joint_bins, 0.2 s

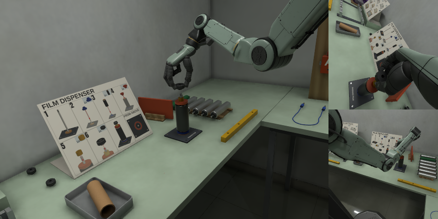R joints -26 32 78 35 -96 -63, 572 372 245, 0 0 -100, -12 99 0, 32, tips 20 29 148, 31 81 150, 8 80 150, -13 51 67. Torso joints 801. Camera -444 449 538, 93 0 -37, -3 -100 -8

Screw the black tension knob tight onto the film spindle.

131 133 114 131 129 113 38 128 128 128 128 128 128 128 128 128 128 128 128 128
